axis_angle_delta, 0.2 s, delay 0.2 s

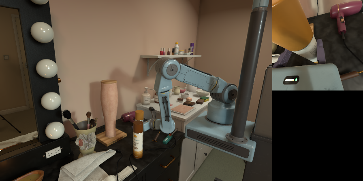R 441 285 115, 97 1 -26, 1 -100 0, 72. Base. Camera -147 991 555, 65 -72 -24, -74 -67 1

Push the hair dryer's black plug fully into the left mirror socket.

position: -1.2 -0.5 2.9; rotation: -0.98 -0.17 0.14 0.1
